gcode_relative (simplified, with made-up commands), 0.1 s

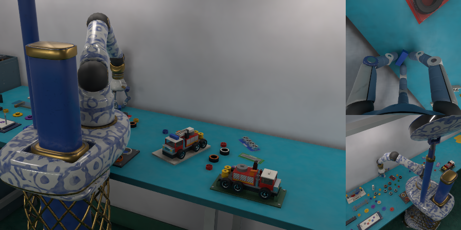R 591 178 18, -1 0 -100, -46 89 0, 30, tips 0 -23 147, 20 12 147, -20 11 147. Base. Camera -1096 -694 757, 87 30 -39, 33 -94 2

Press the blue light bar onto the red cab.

G91 G1 X0.0 Y0.0 Z0.0 A0.0 B0.0 C0.0 S29.8
